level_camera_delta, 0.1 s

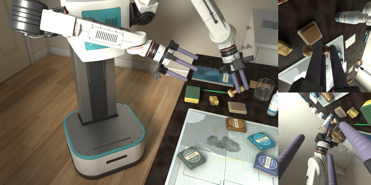R 219 467 877, 91 36 -19, -35 93 7, 98. L 439 555 872, 42 86 -30, 80 -50 -32, 23. Camera 665, 1 56 83, 100 -2 0

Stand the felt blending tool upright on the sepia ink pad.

R499500500 L502497500491504483490
